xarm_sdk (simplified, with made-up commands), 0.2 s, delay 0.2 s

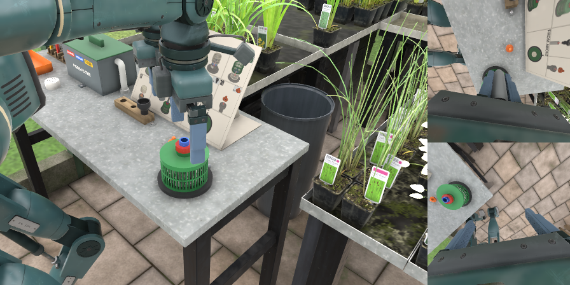R 396 -273 1076, 0 0 -100, 0 -100 0, 110. L 422 64 983, 0 0 -100, 100 9 0, 23. Base. Camera 275 -745 1409, 27 77 -58, 95 -32 2
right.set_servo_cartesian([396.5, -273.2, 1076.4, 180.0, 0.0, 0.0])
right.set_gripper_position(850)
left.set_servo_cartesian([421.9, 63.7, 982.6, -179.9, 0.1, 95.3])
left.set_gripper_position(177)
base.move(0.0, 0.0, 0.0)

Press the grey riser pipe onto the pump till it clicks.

right.set_servo_cartesian([396.5, -273.3, 1076.8, 180.0, 0.0, 0.0])
left.set_servo_cartesian([441.2, -28.9, 972.7, -180.1, 0.4, 95.3])
left.set_gripper_position(104)
